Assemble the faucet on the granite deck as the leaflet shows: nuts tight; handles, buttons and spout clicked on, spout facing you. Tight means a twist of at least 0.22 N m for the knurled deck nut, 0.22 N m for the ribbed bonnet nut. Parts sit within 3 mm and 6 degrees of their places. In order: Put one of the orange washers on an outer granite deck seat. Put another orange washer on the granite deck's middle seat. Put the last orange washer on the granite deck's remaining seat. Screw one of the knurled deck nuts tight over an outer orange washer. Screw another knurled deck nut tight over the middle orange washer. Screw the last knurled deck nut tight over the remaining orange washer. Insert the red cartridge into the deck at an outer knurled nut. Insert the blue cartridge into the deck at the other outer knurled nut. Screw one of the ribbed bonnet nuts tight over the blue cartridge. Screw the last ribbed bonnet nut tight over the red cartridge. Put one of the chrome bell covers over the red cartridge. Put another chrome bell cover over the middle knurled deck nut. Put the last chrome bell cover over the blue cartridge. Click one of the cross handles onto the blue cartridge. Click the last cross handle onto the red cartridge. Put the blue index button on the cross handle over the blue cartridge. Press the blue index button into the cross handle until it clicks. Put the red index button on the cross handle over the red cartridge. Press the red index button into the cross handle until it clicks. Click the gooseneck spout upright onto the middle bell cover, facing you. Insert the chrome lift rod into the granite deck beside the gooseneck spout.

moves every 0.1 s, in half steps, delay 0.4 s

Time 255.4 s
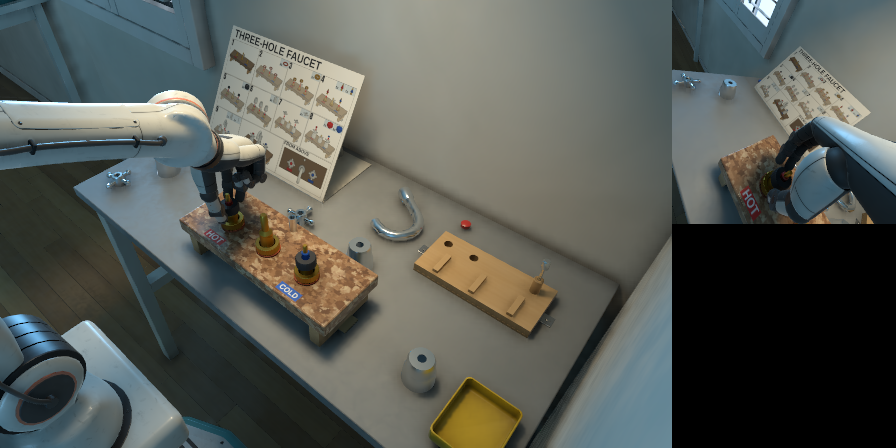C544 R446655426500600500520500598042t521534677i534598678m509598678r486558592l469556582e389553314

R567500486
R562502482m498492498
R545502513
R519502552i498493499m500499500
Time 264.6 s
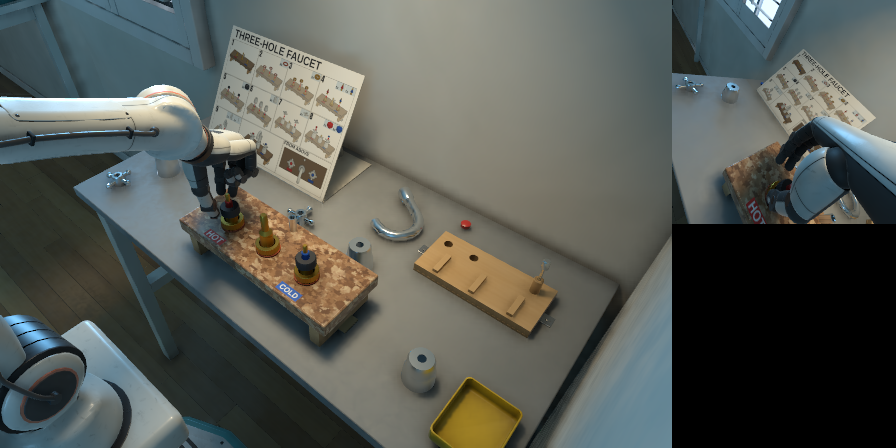C544 R442655428501600500520500598042t523535677i533598678m509598678r486557594l470555585e389553313

R536500531i499494499m500497499
R507500555i499494499m500501500
R474500534i500499499
R454500508
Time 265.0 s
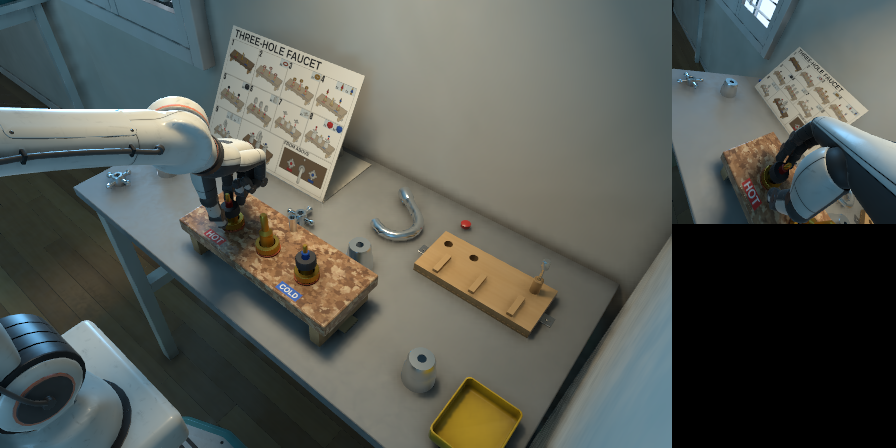C544 R450655422500600501520499598045t522535677i535604679m509600678r486557594l470555585e387553314

R445498513t504504500i500501500
R448498510t508508500
R461498474t507511500
R486500446
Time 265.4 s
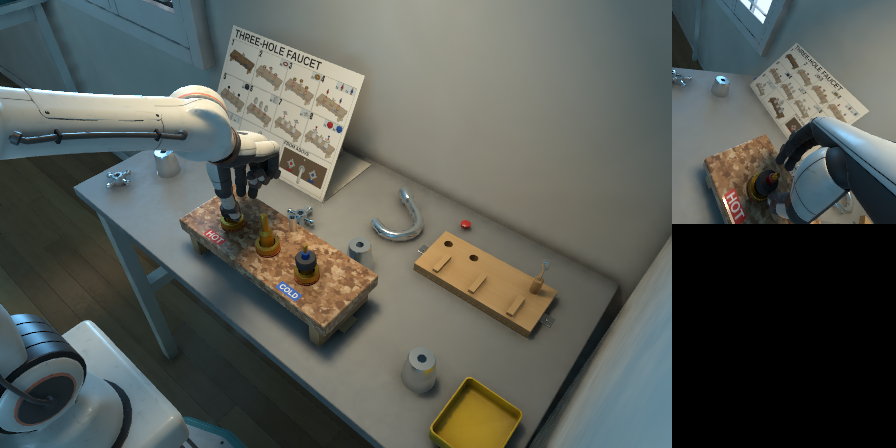C544 R452655429500600499520501598046t518531676i533597678m509598677r486557594l470555585e393552319

R522498460t499500500
R553500483t498498500m500498500
R566502483m499493499
R557500492m499492499
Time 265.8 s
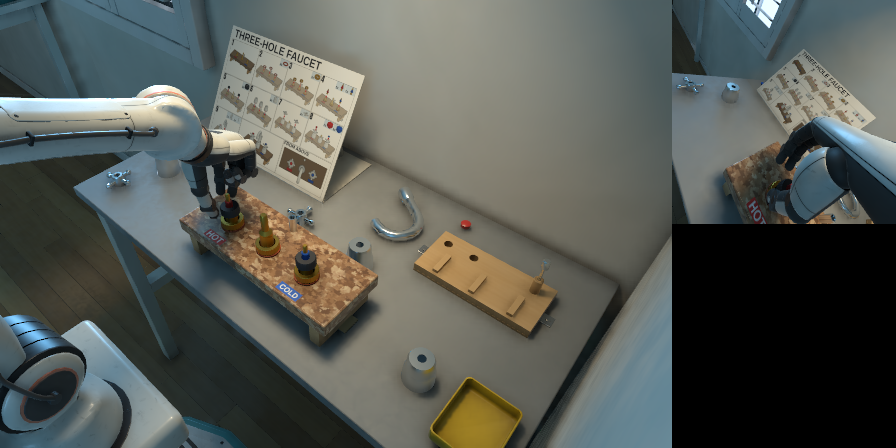C544 R442655428501600500520500598041t523535677i533598678m509599677r486557594l470555585e389553312

R536500531m500497500
R507500555i499494500m500501500
R475500532i500499500m500502500
R454498508
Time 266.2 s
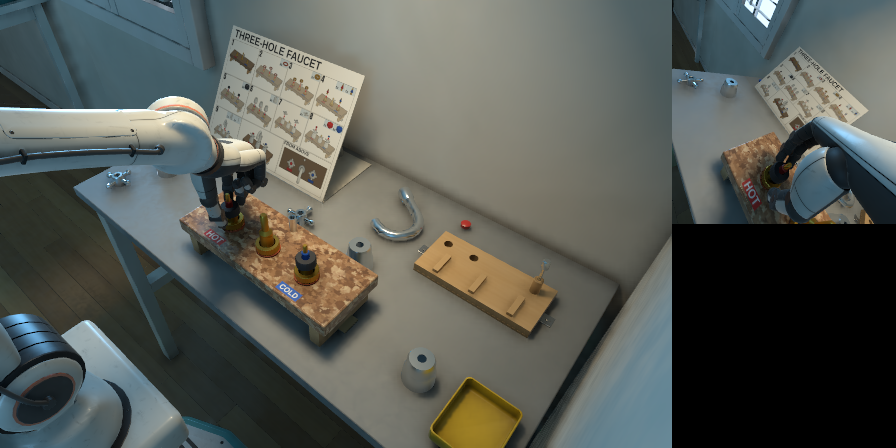C544 R450655422500600501520499598045t522535677i535604679m509600678r486557594l470555585e387553314

R446498514
R453500519t508507499
R472500507t508511499
R498498486t504510498
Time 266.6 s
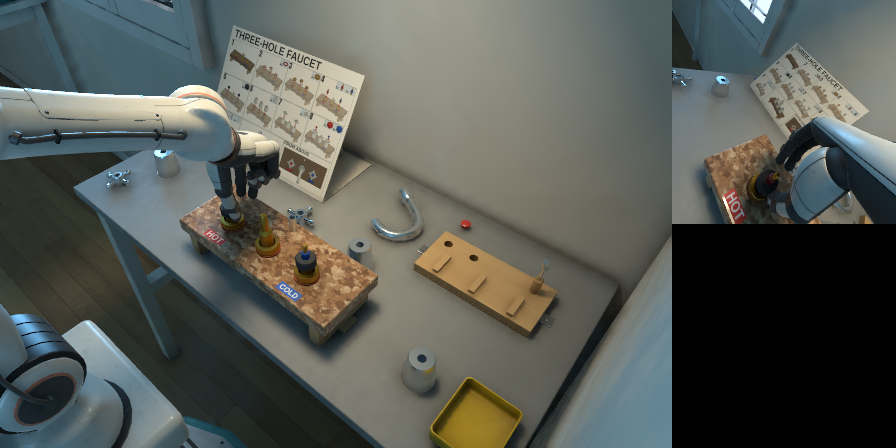C544 R452655429500600499520501598045t517531677i533598678m509598678r486557594l470555585e393552319

R523498471t500502500
R534500472t498498500
R523500485t497497501
hold
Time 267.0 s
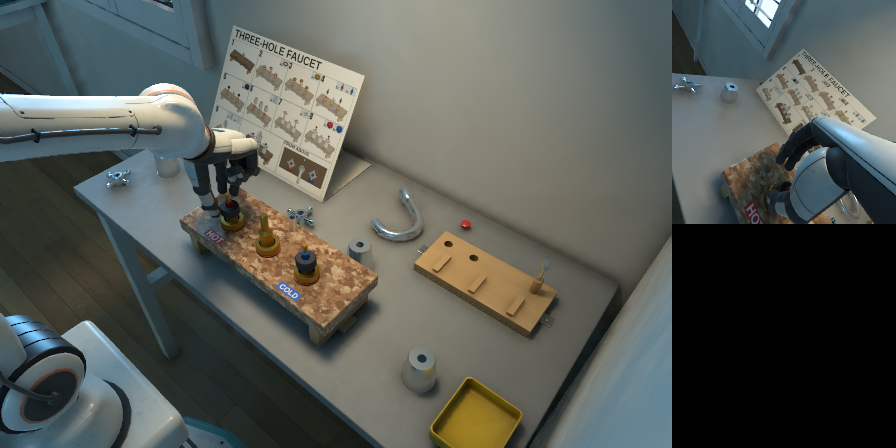C544 R443655431501600500520500598042t523535677i533598678m509598678r486557594l470555585e391553315

hold
Rt500505500i500496500m500495500
Rt500506500
Rt500506500i500496500m500495500
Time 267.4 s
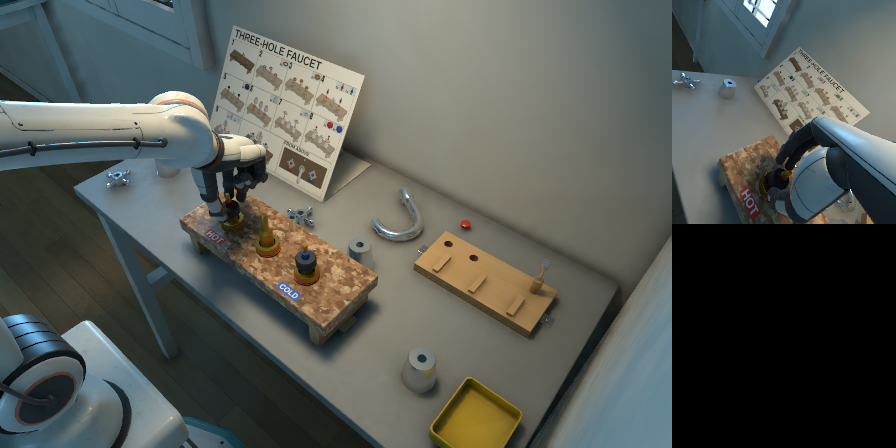C544 R448655426500600500520500598041t522535676i533598678m509598678r486557594l470555585e389553315

Rt500500499i500496500m500495500
Ri500496500m500495500
Ri500496500m500495500
Ri500496500m500499500
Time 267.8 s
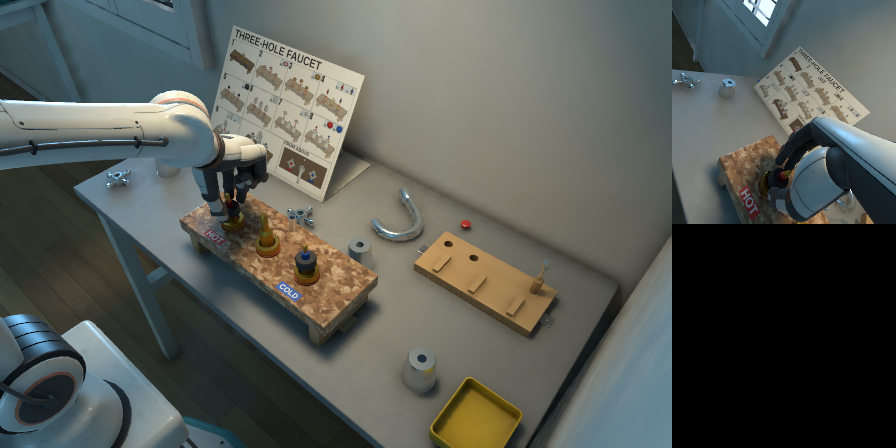C544 R448655426500600500520500598036t522537677i533595678m509595678r486557594l470555585e389553315

Ri500495500
Rt500504500i500499500m500497499r500500499
Rt501516497i499494498m500491497r500501496l500501497
Rt502523494i498491496m500488495r500500496l501500496
Rr500500496l501501496
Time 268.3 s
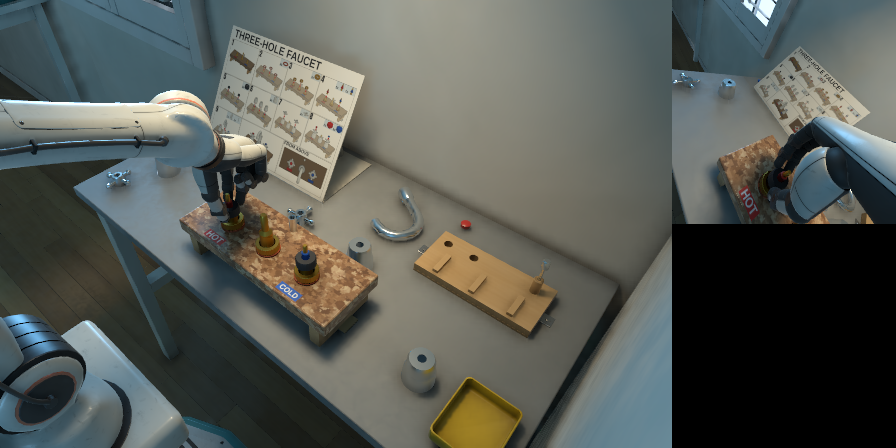C544 R448655426500600500520500598031t522536676i534589678m509590678r486557594l470555585e389553315

Rt502524493i498489496m499487494r500500496l501501496
Rt503527492i498488496m499486494r500500496
Rt503530491i498486496m499484494r500501496l500501497
Rr500501496l500501497
Rm499484493r500501496l500501497
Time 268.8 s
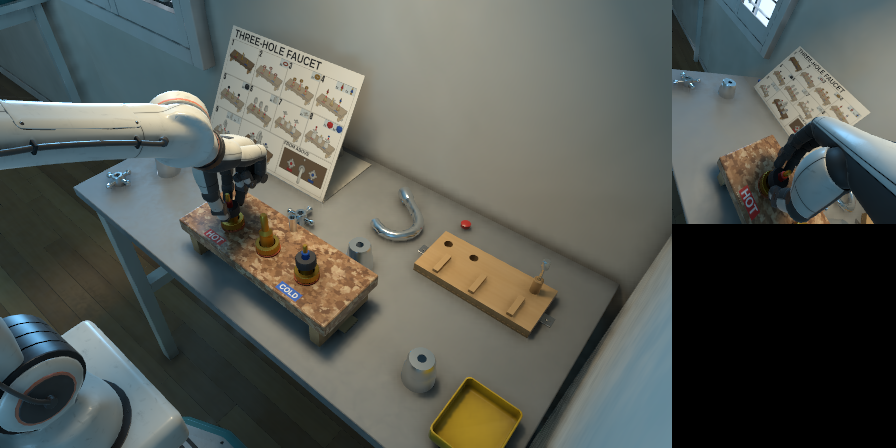C544 R448655426500600500520500598027t521539676i533588677m509588678r486557590l470556581e389553315

R501498498500506500500r500501496l500501497
R501500498500516500500
R501500498500526500500t504530490r499502498l500501498
R501500498500530500500
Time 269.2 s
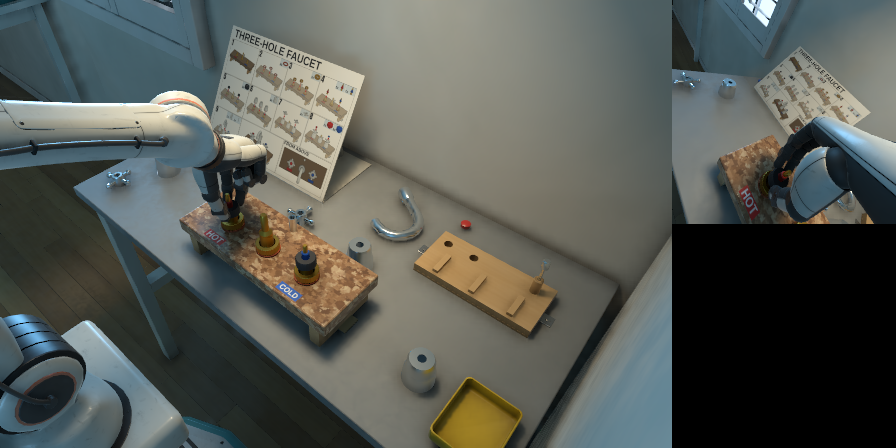C544 R448655426500600500520500598027t521539676i534587678m509588678r486558585l470558576e389553315

R502500496500530500500
R502500496498530499500r500502499
R501500498498530499500
R504500497498530499500
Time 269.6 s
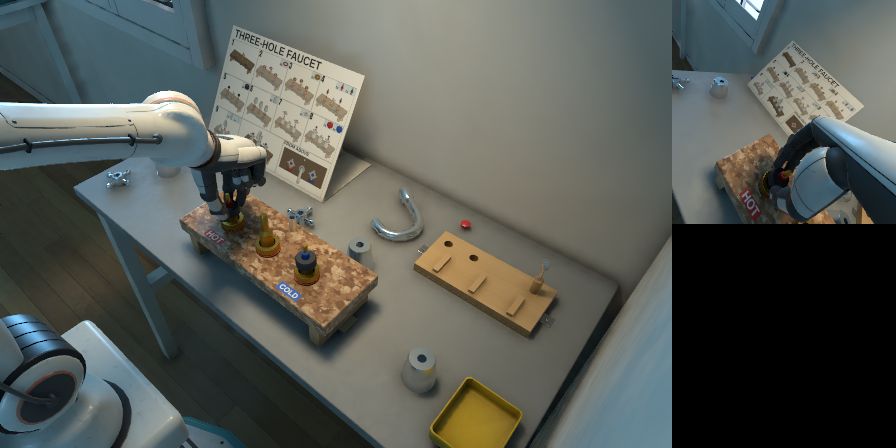C544 R448655426500600500531500595027t520539676i534587678m508588678r486559581l469559573e389553313

R504500497500530500500t508529491
R504500497500530500500
R504498497498530499500
R501498498498530499500
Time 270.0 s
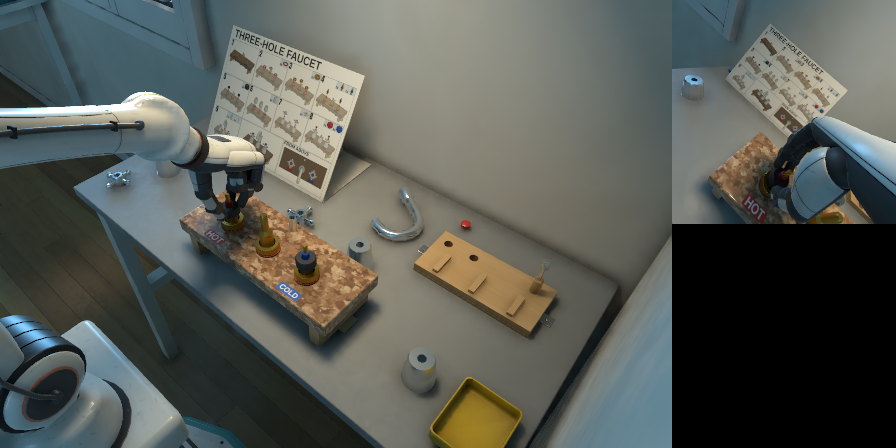C544 R448655426500600500550500586027t518540676i534587678m509589678r486561580l469559572e389554310

R501498498498530499500t509529491i497486495
R501498498498530499500
R501498498500532500500t511529491
R503498499500532500500
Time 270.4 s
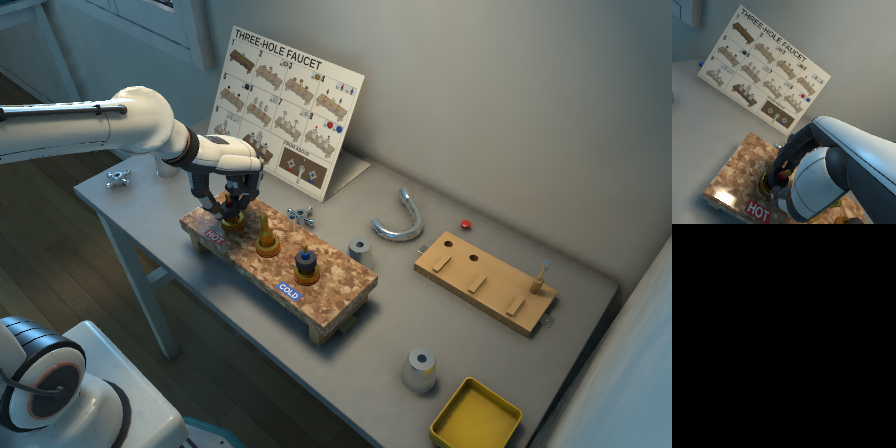C544 R448655426499600500568500574026t518540676i534588678m508588678r486561580l469559572e391554309

R503498499498530499500
R501498498498530499500
R501498498500528500500t513530490
R501500498500492500500
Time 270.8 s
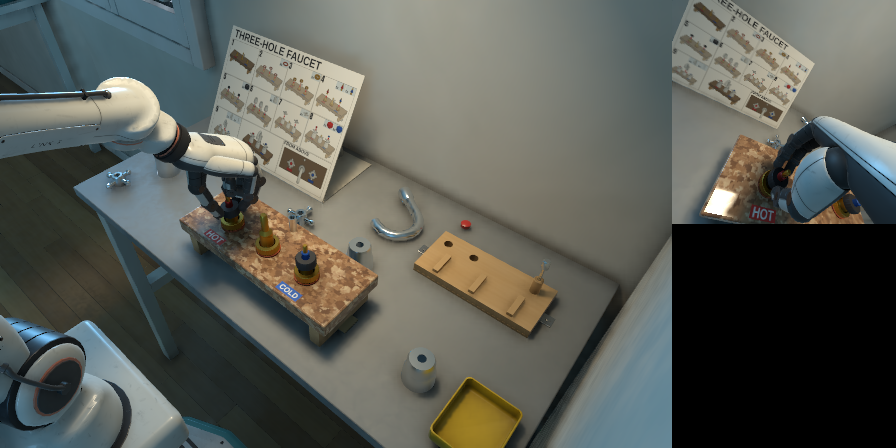C544 R448655426500600500582500557026t517540676i534587678m508588678r486561580l469559572e393553311

Rt515530491
hold
Rt513530490i496484494m500486494
hold
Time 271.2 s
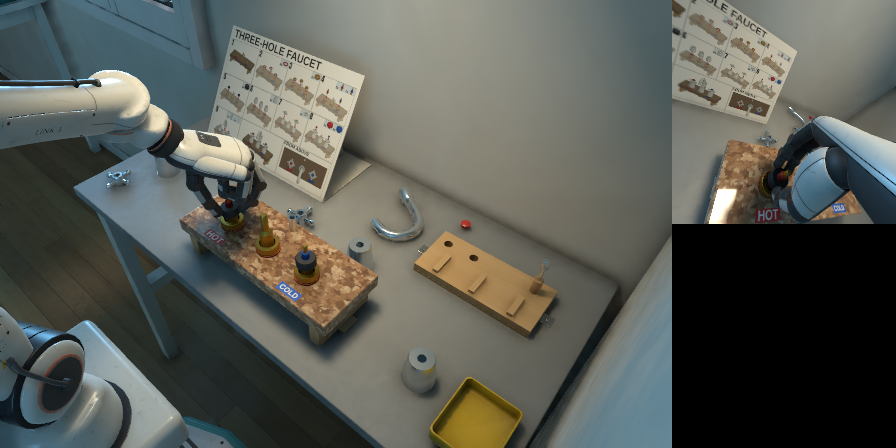C544 R448655426500600501592500539026t516540676i534587677m509587678r486561580l469559572e396552315

R500498500t509520495i498490497m500491497
Rt502505499i500497499m499498499
Rt500499500i501500500m499500500
R500498500t500499500i500501500m500501500
Rt501499500i500502500m500501500
Rt501498500i500503500m500502499
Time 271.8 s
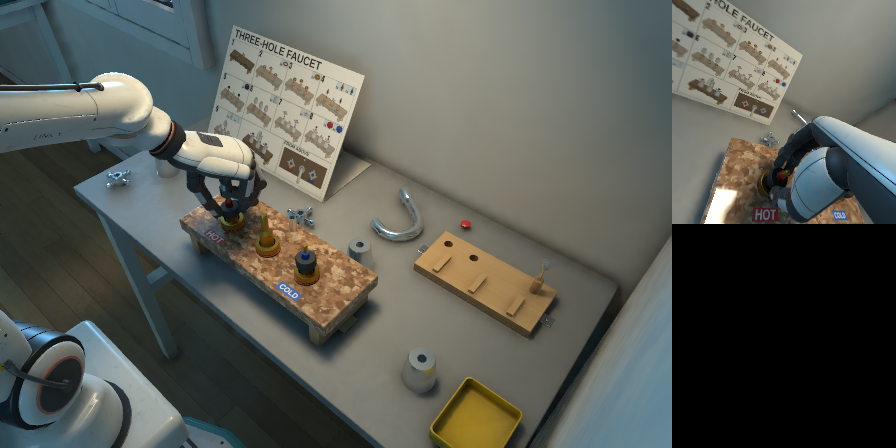C544 R448655426500600500588500547027t519539676i534588678m509587678r486561580l469559572e395553313

Rt502495500i500508500m500509499r500499502l500499502
Rt502496500i499507500m500509500r500500505l500499505
R500496500t502499500r500499506l500498504
R500482500t501502500m501501500r500499504l501498507
R501464498t501499500i500503500m501503500r500496506l501499504
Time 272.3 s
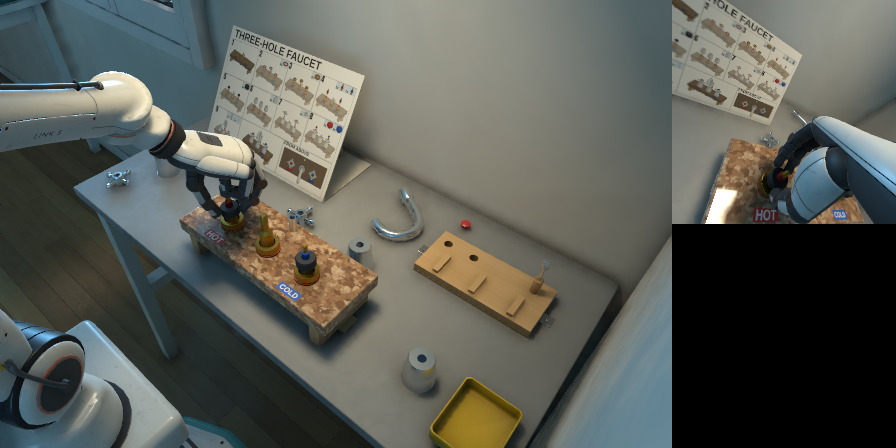C544 R448655426500600500589500546032t518536676i535591678m508590678r486561580l469559572e395553313

R497458501t501493500i500509500m500508500r500498507l500501504
R494464508t501490500i500510500m500510500r500498505l501500502
R481480524r500500503l501500502
R465496543499498502500
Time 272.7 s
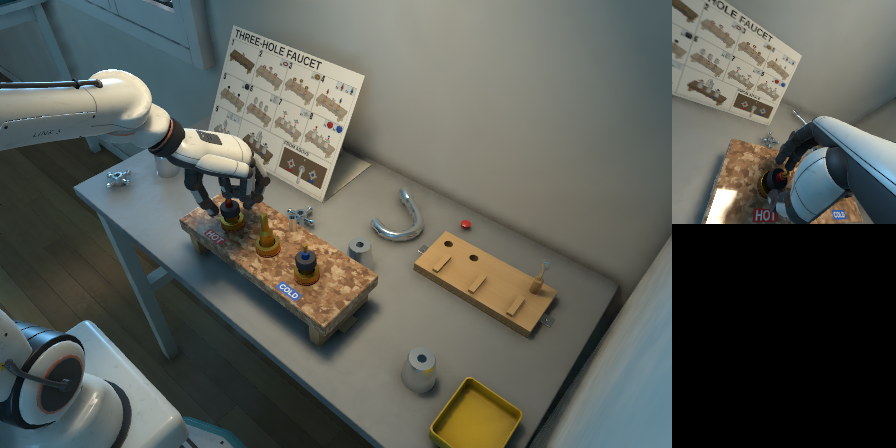C544 R448653426500600500589500546043t520534676i534598678m509598678r486560586l469557578e395553313

R451510563l500499502
R443514575500496500500
R438518581
R437518578
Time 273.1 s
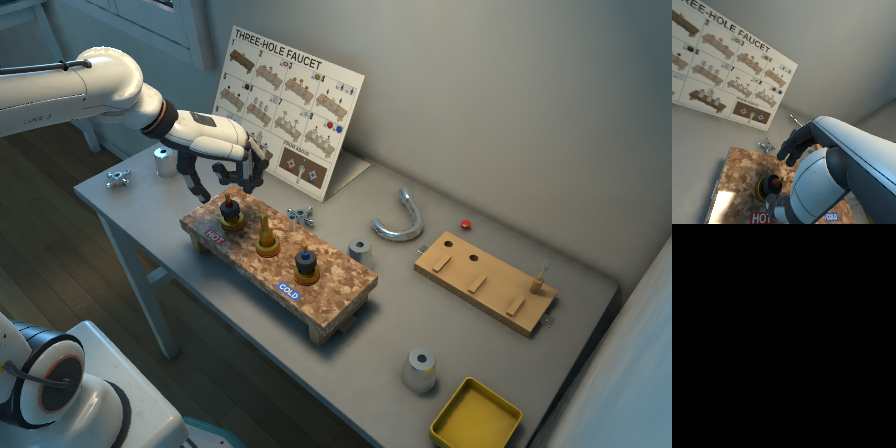C544 R446646428500600501589499546061t521525676i534608678m509608678r486557593l470557583e395553312

R436520580502496501500l501500500
R436520580
R439520579501496503500
R439520579501496503500
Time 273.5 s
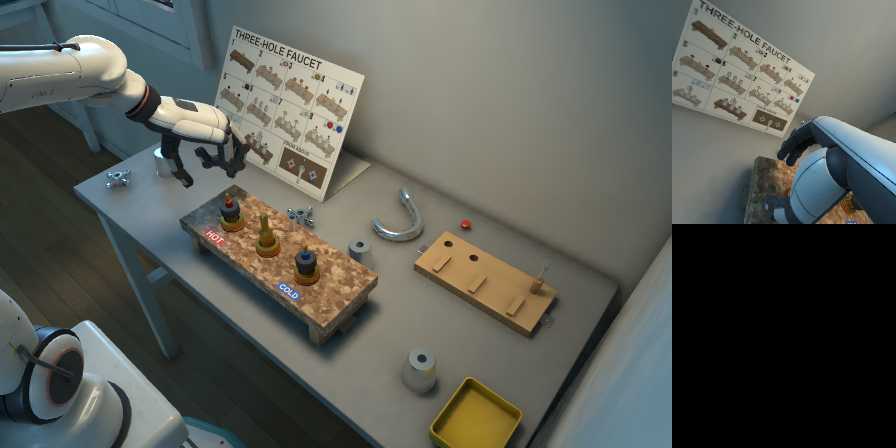C544 R434649444501600500588500548063t521524676i534608678m509609678r486557593l469556584e399551326

R440518577
R437518578504496502500
R439520579
R440522577502496501500
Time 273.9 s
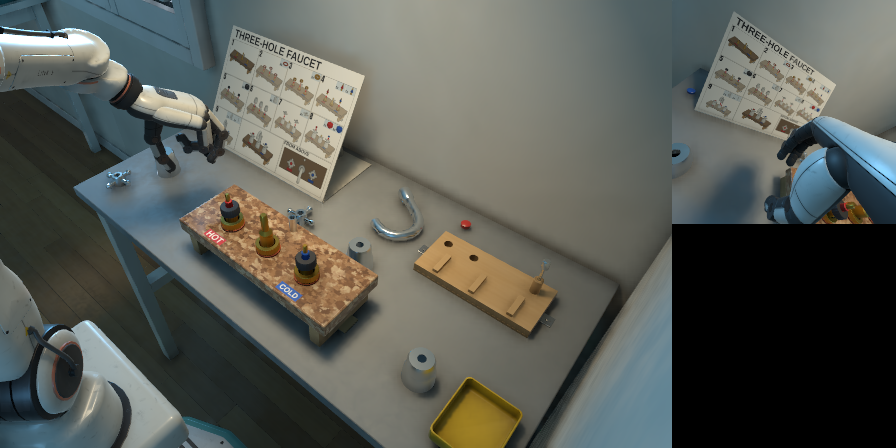C544 R420653462501600499587500550063t522524676i534608678m509609678r486557593l470556584e399553344

R444522573
R449520564
R463520549504498502500
R476520531504496502500
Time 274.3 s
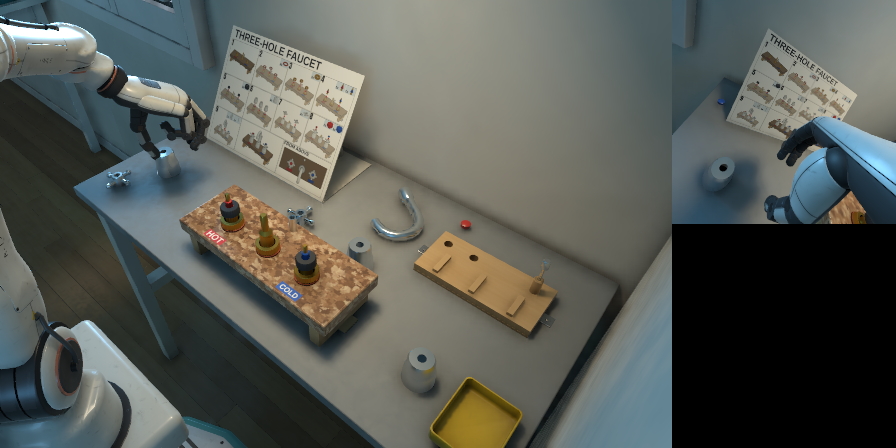C544 R406658479500600499586500551063t522524676i534608678m509609678r486557593l470556584e395558362

R488522514
R496520503
R503514499
R503506499
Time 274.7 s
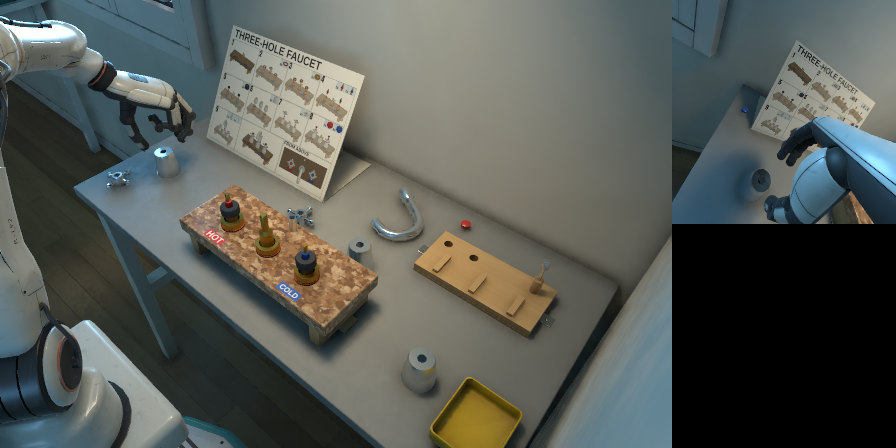C544 R395663493501600499585500553063t522524676i534608678m509609678r486557593l470556584e390566376

hold
hold
hold
hold
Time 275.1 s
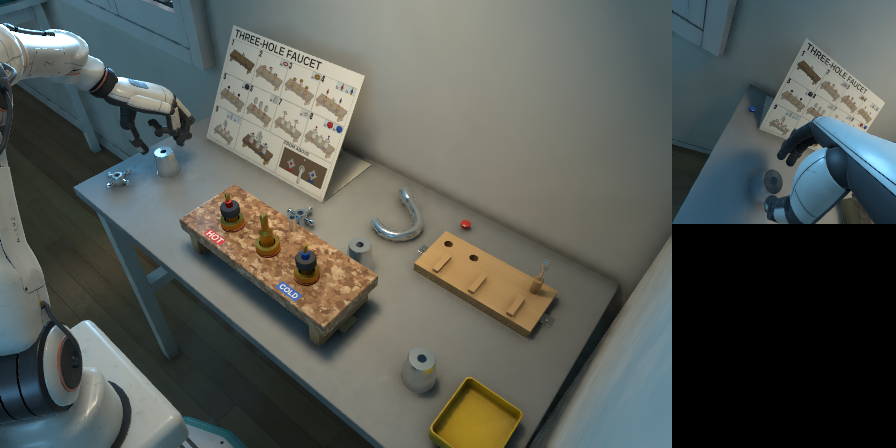C544 R393668496500600500584500554063t522524676i534608678m509609678r486557593l470556584e389568379

hold
R500496496
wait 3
R501500498
R497504496
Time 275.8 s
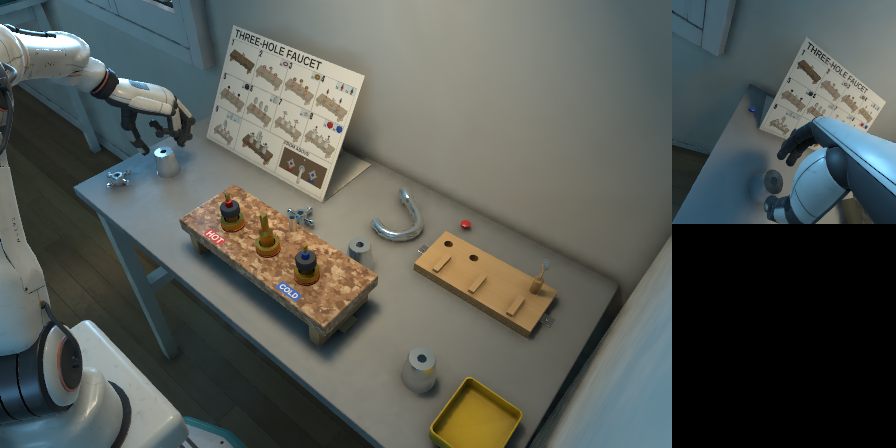C544 R393668496500600500584500554063t522524676i534608678m509609678r486557593l470556584e389567378

R496508494
R497508496
R501508498
R501508498
R501510498
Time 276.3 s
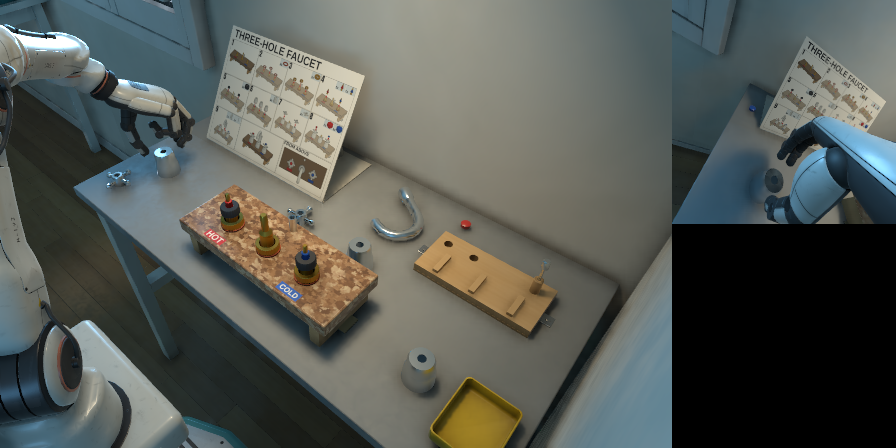C544 R393669495500600500584500554063t522524676i534608678m509609678r486557593l470556584e389567378

R501510498
R502510496
R500510496
R499510497
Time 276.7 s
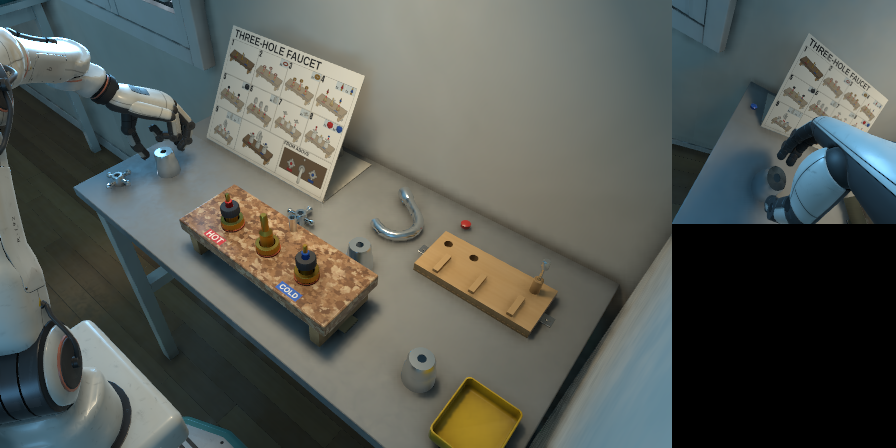C544 R393671495500600500584500554063t522524676i534608678m509609678r486557593l470556584e389568379

R501510498
R501508498
R501508498
R499508497
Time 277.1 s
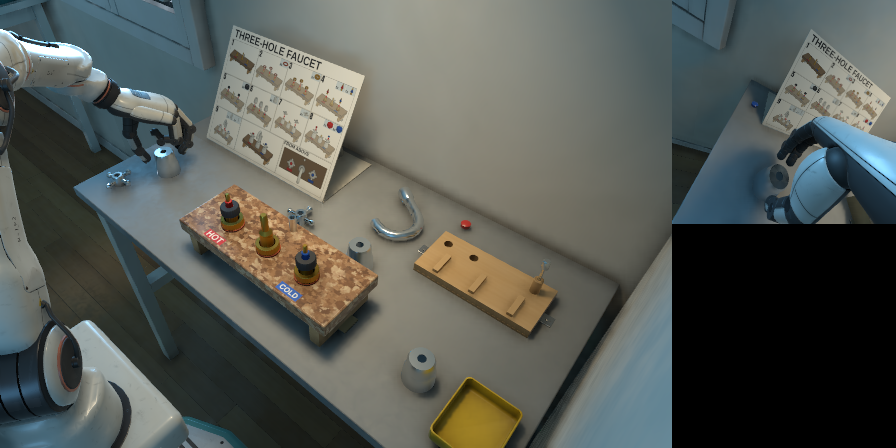C544 R393674495500600500584500554063t522524676i534608678m509609678r486557593l470556584e388568380

R501510498
R501506498
hold
hold
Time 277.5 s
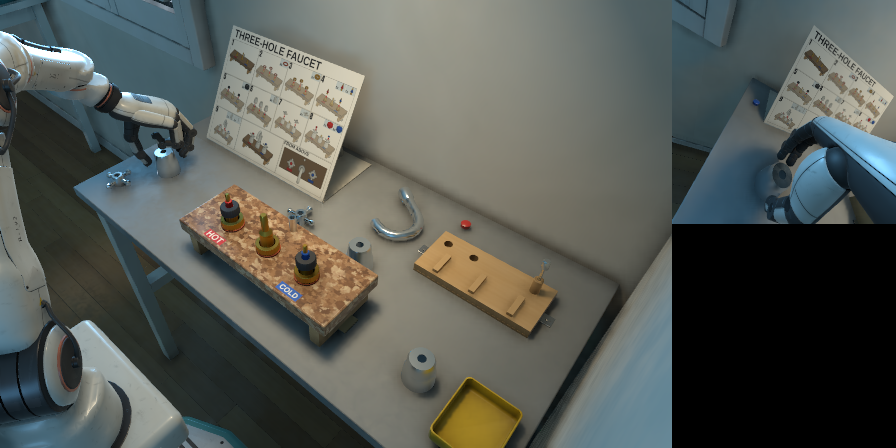C544 R393676495500600500584500554063t522524676i534608678m509609678r486557593l470556584e388569381

Rt500504500i500497500m500496500
Rt500505500i500496500m500495500
Ri500496500
Rt500504500i500496500m500495500
Ri500496500m500495500
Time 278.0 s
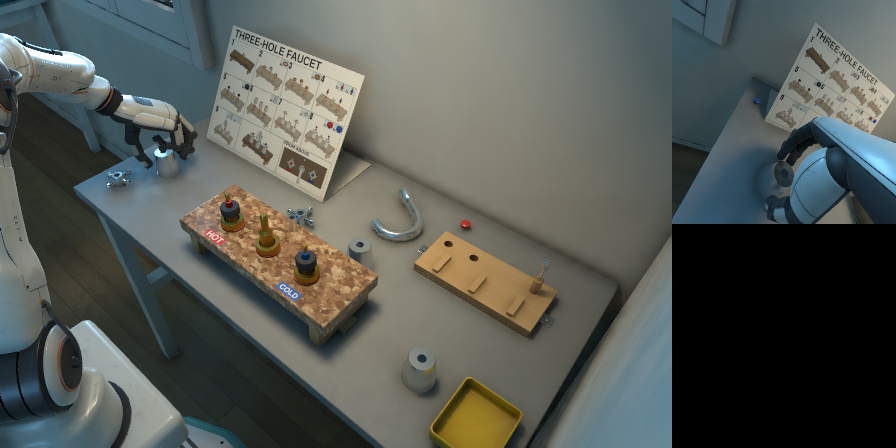C544 R393678495500600500584500554063t522524676i534608678m509609678r486557593l470556584e388570381

Rt500503500i500496500m500495500
Rt500503500i500496500m500495500
Rt500503500i500500501m500495500
Rt500501500m500500499
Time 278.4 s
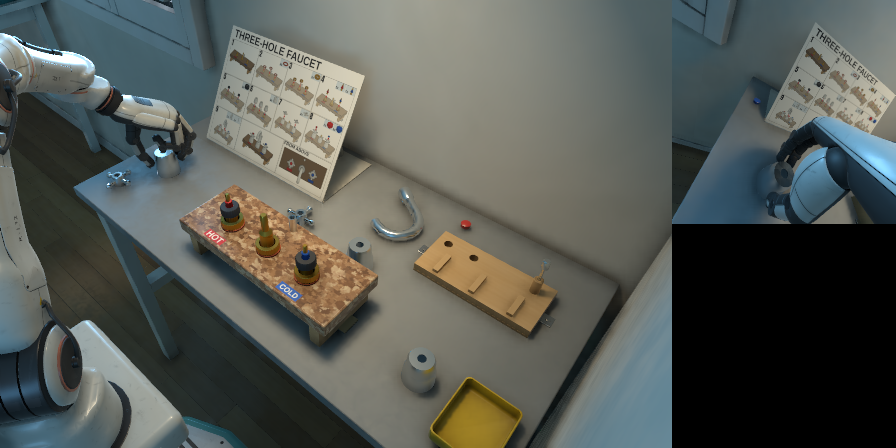C544 R393678495500600500584500554051t522530676i534603678m509602678r486557593l470556584e388570381

Rt500507499i499497499m500498499r500500498l500500498
Rt500513498i499494498m500495498r500500496l501500496
Rt501514497i499493498m500494498r500500496
Rt501515497i499492499m500492498r500500496l501501496
Rr500500496l501501496
Rr500501496
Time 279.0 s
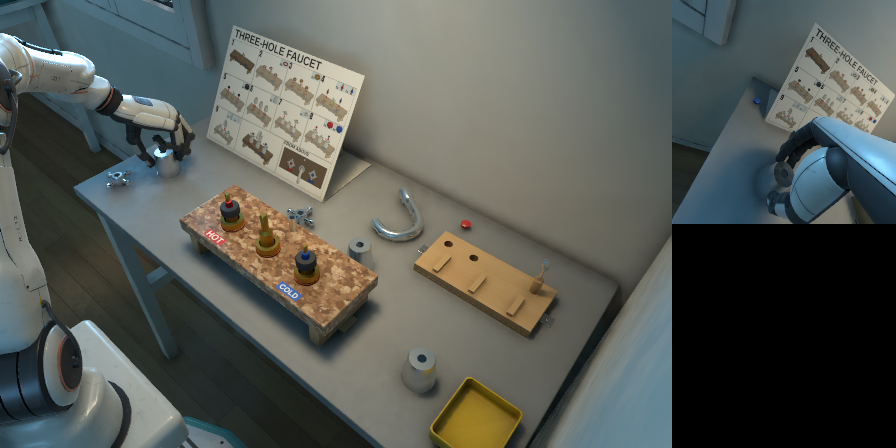C544 R393678495500600500584500554046t522531676i534600678m509598677r486557593l470556584e388570381

Rr500501496l500501497
Rr499501496l500501497
R499492497
R499476497r499501497l500501497
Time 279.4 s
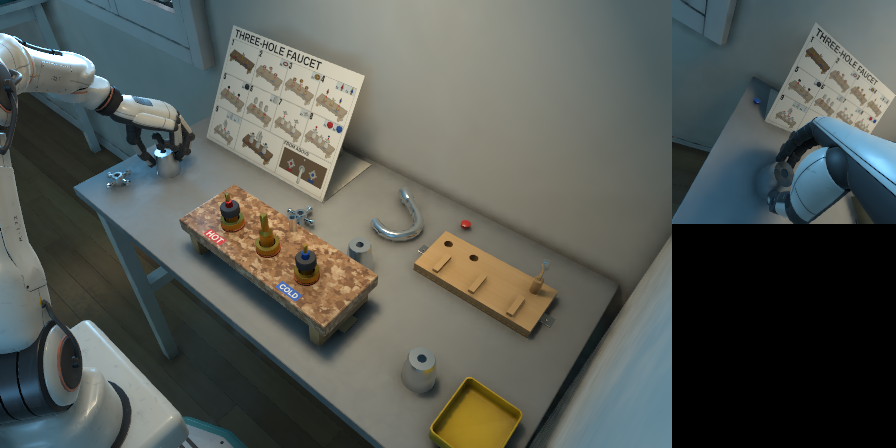C544 R393678495500600500584500554044t522533676i534599678m509597678r486557587l470557578e388570381

R503462495500502500500
R512458486500504500500
R523460471500506500500r500502499l500501499
R538456450500508500500
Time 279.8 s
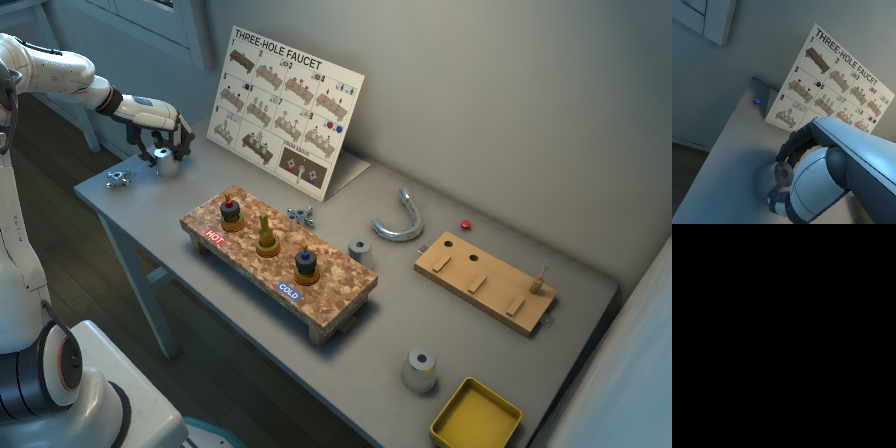C544 R393677495500600500584500554044t522533676i534599678m509597678r486558583l470558575e388569381

R550448435500510500500
R556448427500512500500r500502499
R557448423498512499500
R558450422498512499500
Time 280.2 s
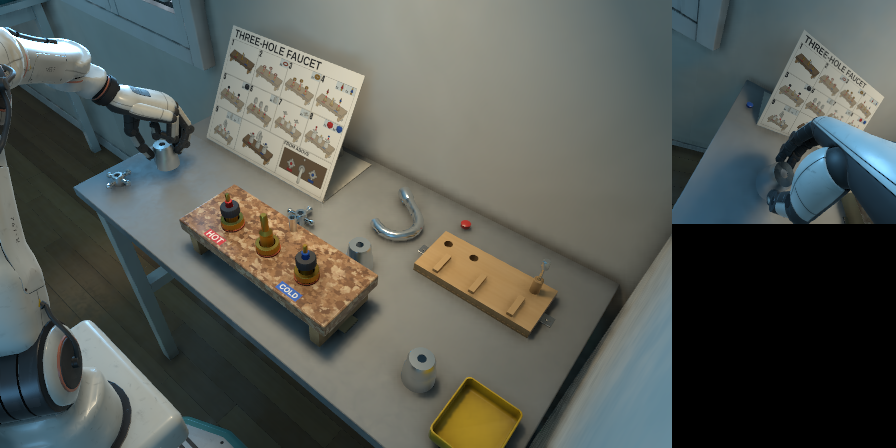C544 R395670492500600500586500551044t522533676i534599678m509597678r486559580l469559573e389566377

R560450423498512499500
R560450423497512501500
R559450424497512501500
R560450423496512498500
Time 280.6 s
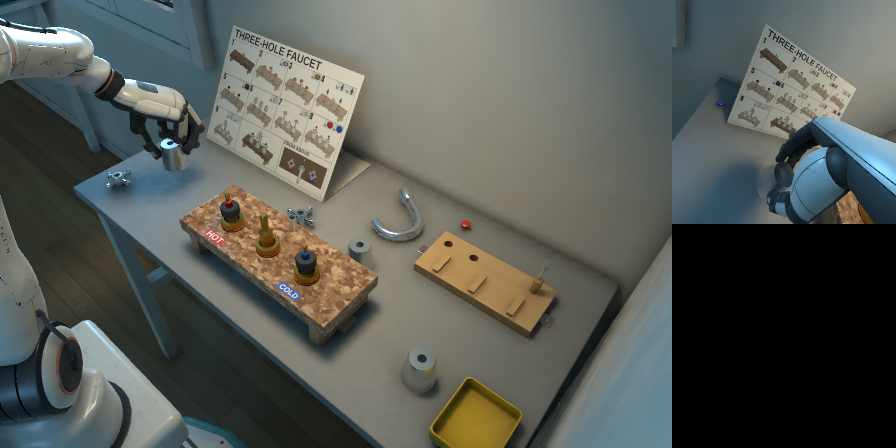C544 R407659477500600501590500544044t522533676i534599678m509597678r486561579l469560572e394558362

R560450423496512498500
R560450423498512499500
R560452423498512499500
R561452421496512498500
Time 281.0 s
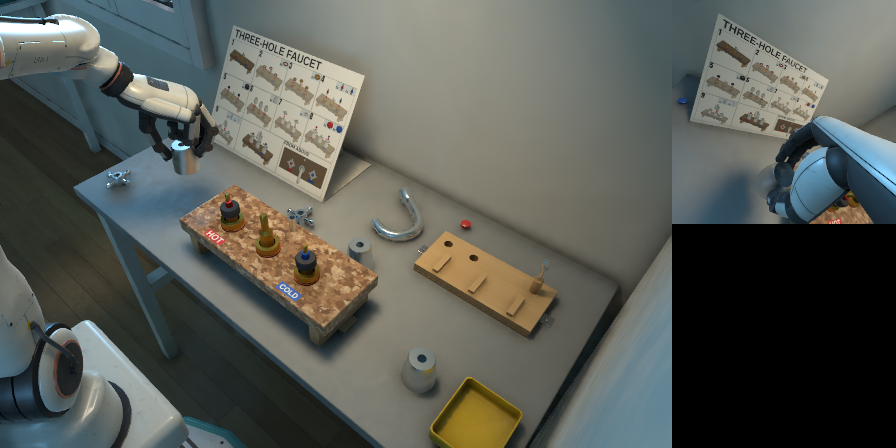C544 R420649461499600501593501536044t522533676i534599678m509597678r486561579l469560572e398553345

R559454424496512498500
R555458429498512499500
R550464435499510497500
R540478450497508496500
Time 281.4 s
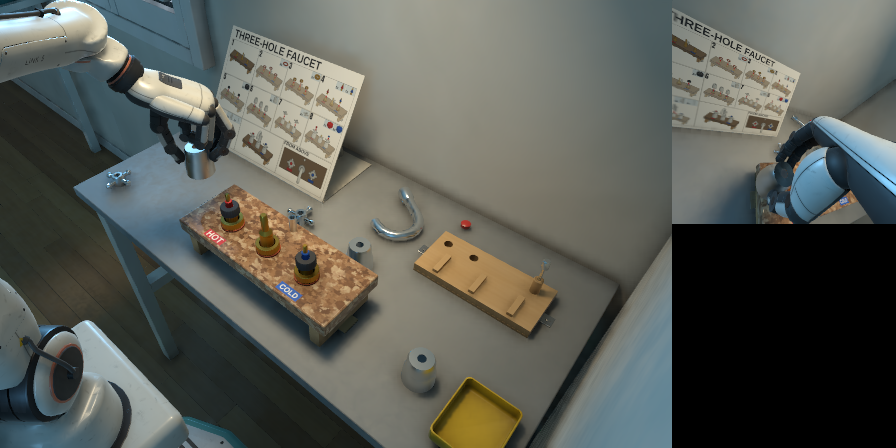C544 R433638445499600501596501528044t522533676i534599678m509597678r486561579l469560572e399551329

R528496465496506498500
R515524483498504499500
R505548494498504499500
R501566498
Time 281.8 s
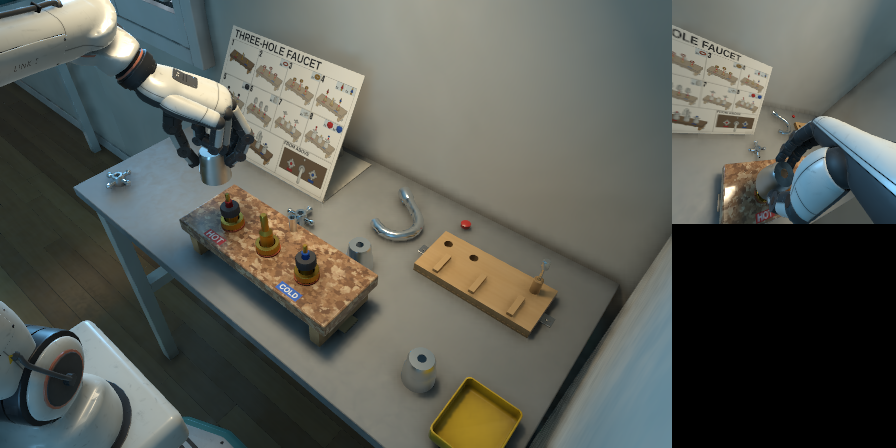C544 R444629430499600501598500520044t522533676i534599678m509597678r486561579l469560572e397552316

R500566500
R500550500
R501528498
R501514498
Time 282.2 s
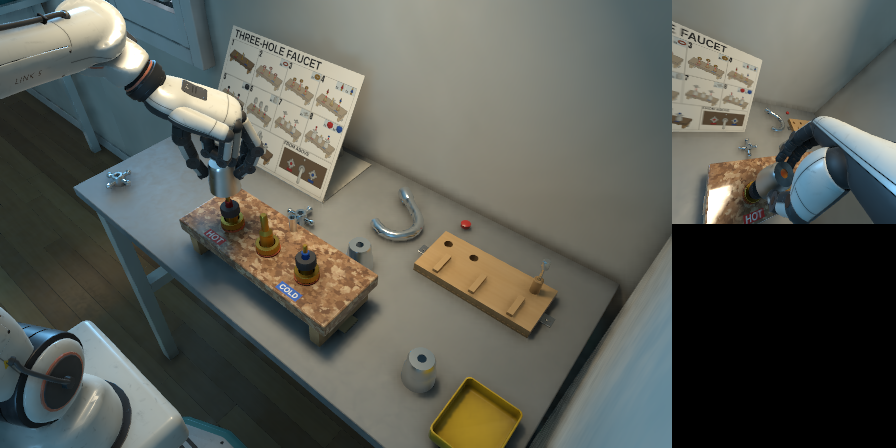C544 R448634425499600500599501517044t522533676i534599678m509597678r486561579l469560572e396552314

hold
hold
R501498498
hold
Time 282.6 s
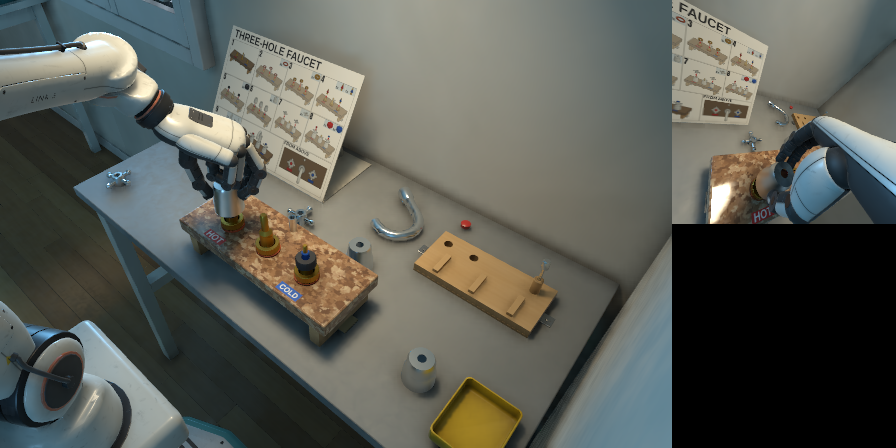C544 R448645425500600500599500517044t522533676i534599678m509597678r486561579l469560572e397552317

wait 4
R500500500
hold
hold
hold
R500502500
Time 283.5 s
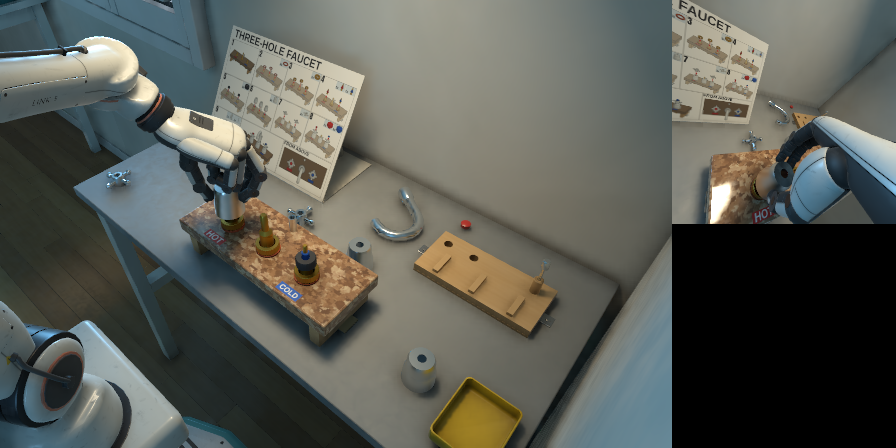C544 R448646425500600500599500516044t522533676i534599678m509597678r486561579l469560572e397552317

R499506502
R500510500
R500510500
R501508498
R501508498
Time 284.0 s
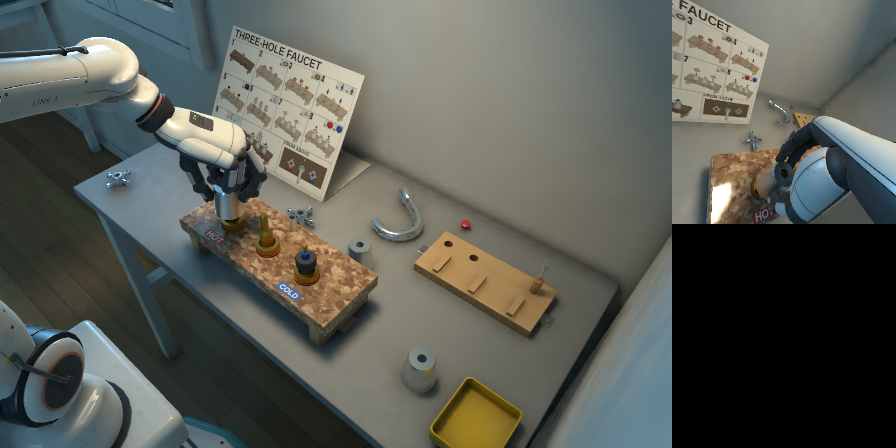C544 R448646425500600500599500516044t522533676i534599678m509597678r486561579l469560572e397552318

R501510498
R501510498
R501510498
R501510498
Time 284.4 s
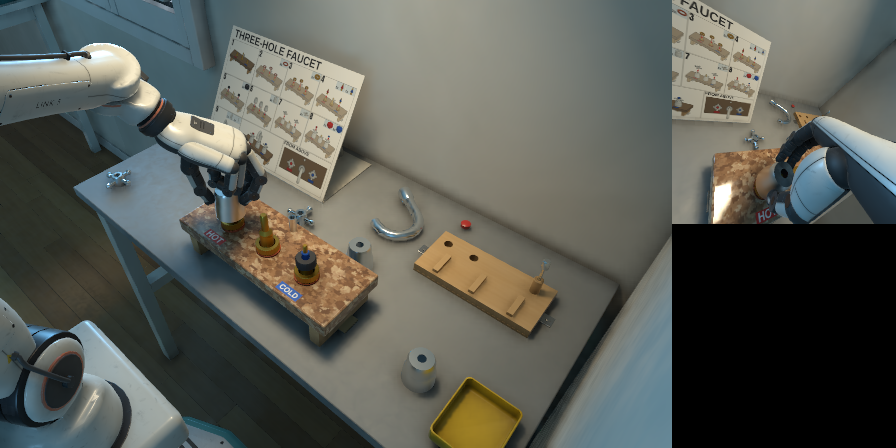C544 R448649426500600500599500517044t522533676i534599678m509597678r486561579l469560572e397552319

R501510498
R501510498
R501510498
R500510500
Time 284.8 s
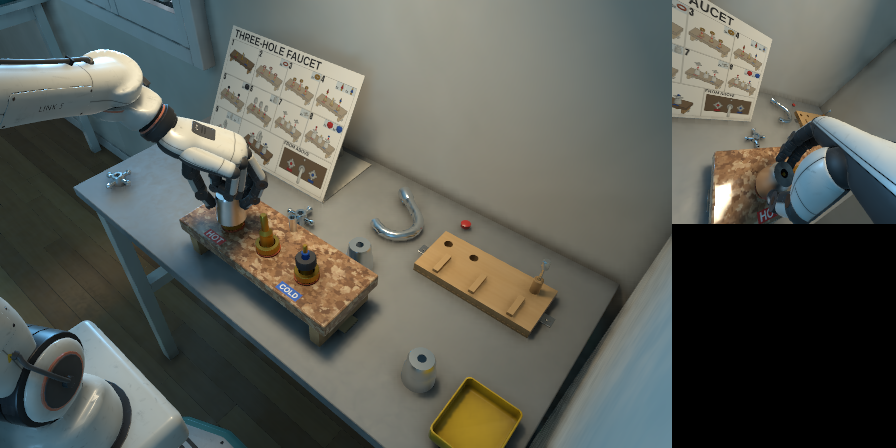C544 R448651425500600500599500517044t522533676i534599678m509597678r486561579l469560572e398552320

R500508500
R499506497
R499506497i500494498
R501506498
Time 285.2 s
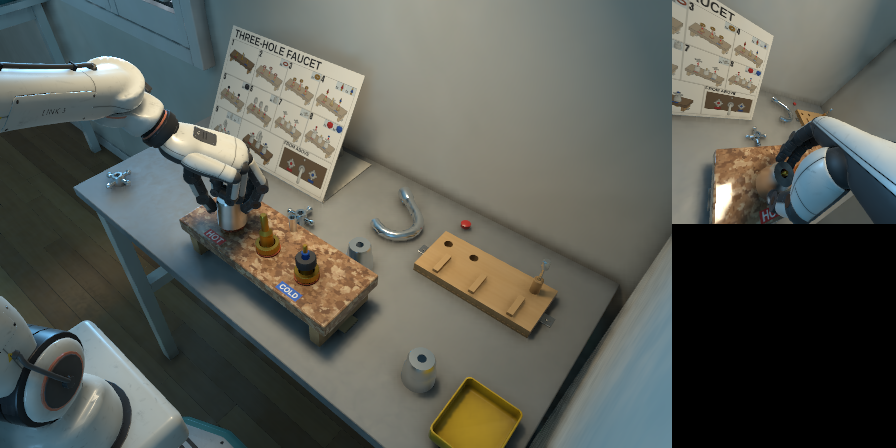C544 R448654425500600500599500517044t522533676i534599678m509597678r486561579l469560572e398552321

R503504499
hold
hold
Rt501513498m499493498
